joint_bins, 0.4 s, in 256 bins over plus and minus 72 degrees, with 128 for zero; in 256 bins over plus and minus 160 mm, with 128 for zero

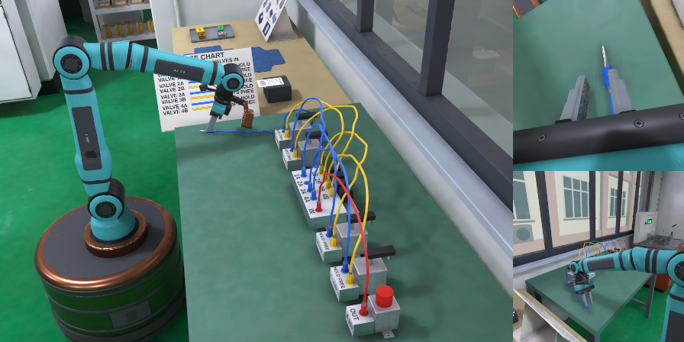R joints -30 -3 113 7 96 15, 437 251 36, -44 -12 -89, -26 97 0, 26. Base. Camera 1271 -1344 1001, -32 77 -55, 94 34 -7

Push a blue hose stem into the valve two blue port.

126 129 129 129 126 130 61 128 128 128
